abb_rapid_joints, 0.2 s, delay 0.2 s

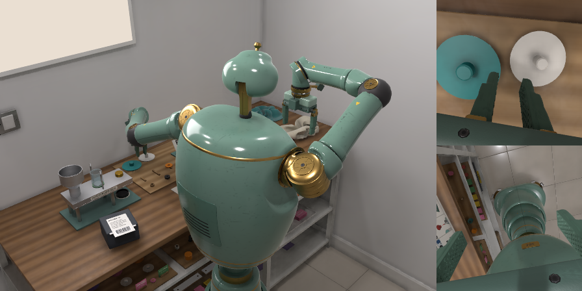R joints 128 9 -94 100 -91 104 -124, 348 27 401, 0 0 -100, 0 -100 0, 110. L joints -32 58 49 58 88 -90 57, 135 789 65, 2 14 -99, 99 -14 0, 27. Torso joints 387. Base. Camera -807 -840 1113, 58 66 -48, 74 -67 -3
T_ROB_R: MoveAbsJ [127.5,9.0,-94.3,99.8,-90.5,103.9,-124.2], vmax, fine, tool0;
T_ROB_R: g_MoveTo 110.0;
T_ROB_L: MoveAbsJ [-32.4,58.1,49.0,58.3,87.8,-90.2,57.0], vmax, fine, tool0;
T_ROB_L: g_MoveTo 26.8;
Set_torso [387.2];
Set_base [0.0,0.0,0.0];

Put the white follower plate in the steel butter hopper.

T_ROB_L: MoveAbsJ [-19.1,63.5,36.1,47.7,85.6,-84.5,51.8], vmax, fine, tool0;
Set_base [-0.1,0.0,0.0];
